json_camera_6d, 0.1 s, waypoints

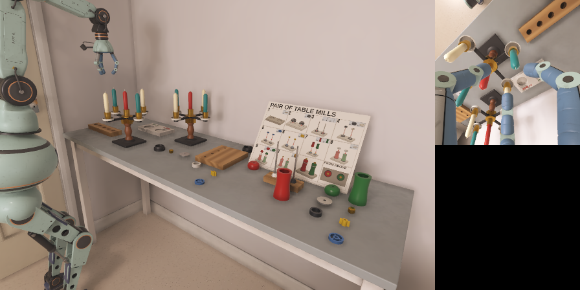R -565 -372 1336, -2 94 34, 29 -32 90, 50, tips 0 -33 146, 28 16 147, -28 16 147. Base. Camera 475, 3 -94 -33
{"arm": {"position": [-0.565, -0.372, 1.336], "rotation": [-0.957, -0.112, 0.267, 0.290, -0.320, 0.902], "gripper": 0.050, "thumb": [0.000, -0.033, 0.146], "index": [0.028, 0.016, 0.147], "middle": [-0.028, 0.016, 0.147]}, "base": [0.000, 0.000, 0.000]}

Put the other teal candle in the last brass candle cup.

{"arm": {"position": [-0.568, -0.377, 1.331], "rotation": [-0.957, -0.115, 0.267, 0.290, -0.314, 0.904], "gripper": 0.050, "thumb": [0.000, -0.033, 0.146], "index": [0.029, 0.017, 0.146], "middle": [-0.029, 0.017, 0.147]}, "base": [0.000, -0.001, 0.000]}
